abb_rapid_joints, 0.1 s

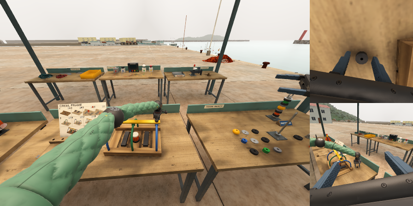R joints -7 61 47 107 -50 69 -58, 585 -656 577, 63 77 -7, 76 -60 26, 110. L joints 78 -2 -107 38 -85 70 -78, 982 -101 20, 0 0 -100, -88 48 0, 52. Torso joints 755. Base. Head -4 31. Camera 154 -16 757, 85 -6 -52, -7 -100 -1
T_ROB_R: MoveAbsJ [-7.1,60.6,47.0,106.7,-50.3,69.4,-58.1], vmax, fine, tool0;
T_ROB_R: g_MoveTo 110.0;
T_ROB_L: MoveAbsJ [78.1,-2.0,-107.1,38.4,-84.5,70.1,-77.5], vmax, fine, tool0;
T_ROB_L: g_MoveTo 52.0;
Set_torso [754.5];
Set_base [0.0,0.0,0.0];
Set_head [-4.2,30.9];

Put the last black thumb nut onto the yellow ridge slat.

T_ROB_L: MoveAbsJ [77.8,-2.2,-107.1,38.1,-84.6,69.8,-77.6], vmax, fine, tool0;
Set_base [0.1,0.0,0.0];
Set_head [-4.1,30.8];
